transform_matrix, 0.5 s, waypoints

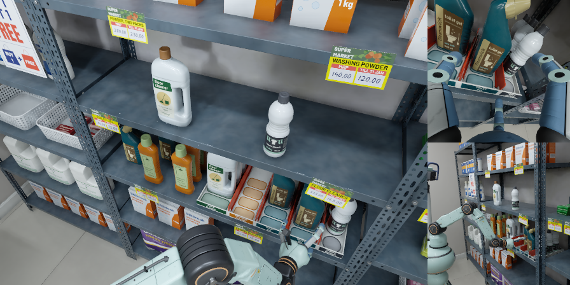R 590 -436 115, 96 -18 -22, -19 -98 0, 130, tips 0 -77 147, 61 35 147, -61 36 147. Base. Camera -39 -378 1071, 66 30 -69, 41 -91 0
matrix: 0.218 -0.186 0.958 0.590 -0.045 -0.983 -0.180 -0.436 0.975 -0.004 -0.223 0.115; gripper: 0.130; thumb: 0.000 -0.077 0.147; index: 0.061 0.035 0.147; middle: -0.061 0.036 0.147
base: 0.000 0.000 0.000

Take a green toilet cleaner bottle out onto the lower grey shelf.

matrix: 0.257 -0.198 0.946 0.601 -0.049 -0.980 -0.192 -0.450 0.965 0.003 -0.262 0.115; index: 0.062 0.035 0.147; middle: -0.062 0.035 0.147
